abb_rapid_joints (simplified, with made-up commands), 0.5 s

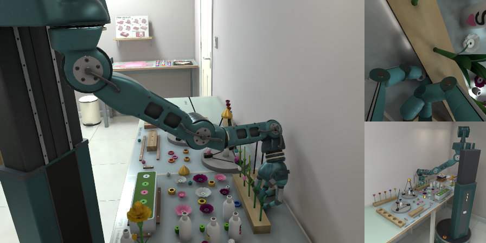R joints -45 46 40 -34 -91 -111, 456 302 21, -26 -16 -95, -86 49 15, 17, tips 0 -16 147, -19 -11 99, -12 7 153. Torso joints 676. Base. Camera 541 -500 620, -38 85 -36, 92 40 -3
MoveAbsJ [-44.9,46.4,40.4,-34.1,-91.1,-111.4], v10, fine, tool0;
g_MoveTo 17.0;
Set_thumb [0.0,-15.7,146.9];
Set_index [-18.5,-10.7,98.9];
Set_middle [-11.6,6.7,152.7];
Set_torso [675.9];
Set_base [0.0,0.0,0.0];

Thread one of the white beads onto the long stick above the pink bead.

MoveAbsJ [-44.9,45.7,57.8,-35.4,-104.8,-121.0], v150, fine, tool0;
g_MoveTo 2.1;
Set_thumb [0.0,-2.9,139.1];
Set_index [-18.6,-10.3,98.9];
Set_middle [2.7,-1.8,144.0];
Set_base [-0.1,0.0,0.0];
